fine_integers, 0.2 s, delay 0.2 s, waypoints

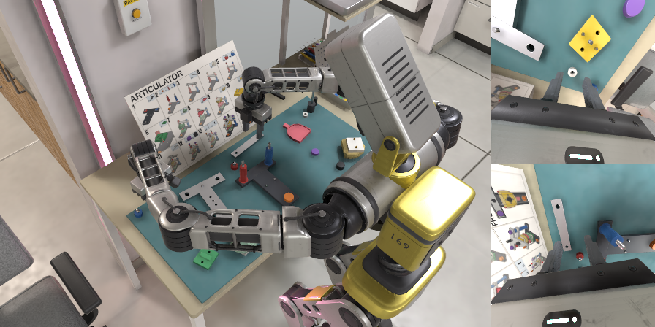R 521 -24 103, 0 0 -100, -99 -14 0, 42. L 540 345 56, -1 0 -100, -13 99 0, 38. Base. Camera -203 657 1138, 48 -43 -77, -67 -74 -1
52113,-2403,10328,23753,-20550,-79,4236,53998,34503,5638,2116,-31289,16,3837,0,0,0

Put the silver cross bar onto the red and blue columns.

54670,-2560,5928,23097,-21345,42,4236,54043,34575,5626,2069,-31302,3,3837,0,-1,-1
